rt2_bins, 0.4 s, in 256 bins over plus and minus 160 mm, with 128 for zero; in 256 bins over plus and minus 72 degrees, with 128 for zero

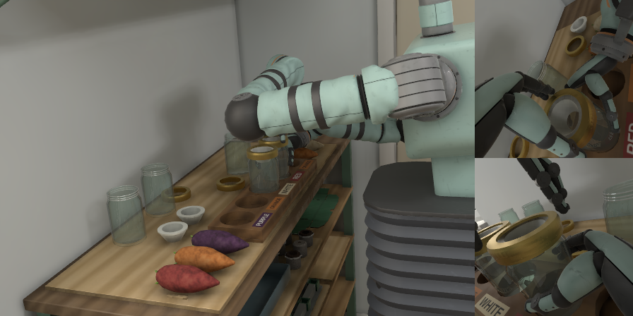R 437 -101 73, -16 90 -41, 99 17 -1, 70, tips 13 -1 105, 18 82 105, 4 82 106. L 439 -95 148, -1 1 -100, -78 63 1, 81, tips 12 10 103, 18 -87 105, 3 -89 105. Base. Camera -17 1247 539, 37 -88 -30, -93 -36 -9

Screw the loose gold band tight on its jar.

0 128 128 128 128 128 128 79 128 128 128 128 128 128 128 128 128 128 128 124 128 127 197 20 128 122 129 128 134 128 128 133 128 128 128 128
